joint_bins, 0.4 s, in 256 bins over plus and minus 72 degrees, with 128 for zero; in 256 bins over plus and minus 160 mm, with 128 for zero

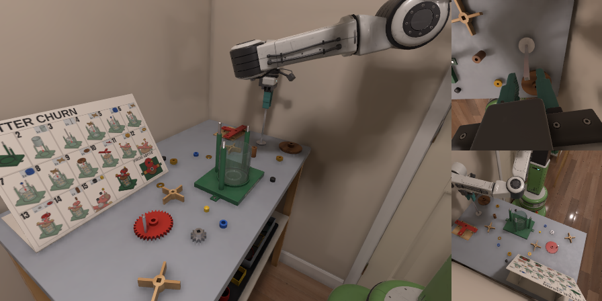R joints -22 72 88 99 -72 -95 -86, 722 -227 196, 0 1 -100, 17 -98 -1, 29. Torso joints 579. Base. Camera 359 724 472, 45 -76 -46, -84 -53 6

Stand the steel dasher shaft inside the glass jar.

127 122 135 123 135 136 131 78 127 128 128 128
